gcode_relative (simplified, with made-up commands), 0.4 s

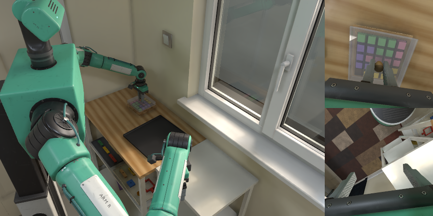R 440 -235 294, 0 0 -100, 0 100 0, 110. L 465 662 64, -1 0 -100, -43 90 0, 19. Base. Camera 231 -841 1129, 20 77 -60, 97 -25 0

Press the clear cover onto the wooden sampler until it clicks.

T2 G91 G1 X0.0 Y0.3 Z-7.6 A0.2 B-0.3 C0.5 S8.8
